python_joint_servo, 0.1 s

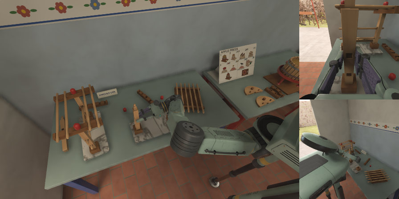R joints -61 111 115 121 145 110 -130, 717 283 918, 34 92 -21, 94 -35 0, 26. Torso joints 619. Base. Camera 349 509 1590, 49 -41 -76, -64 -77 0
arm.servo_j([-1.072, 1.933, 2.002, 2.109, 2.524, 1.917, -2.268])
arm.gripper.move(0.026)
torso.move(0.619)
base.move(0.000, 0.000, 0.000)

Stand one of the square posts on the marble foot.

arm.servo_j([-1.059, 1.942, 2.023, 2.105, 2.512, 1.910, -2.285])
arm.gripper.move(0.015)
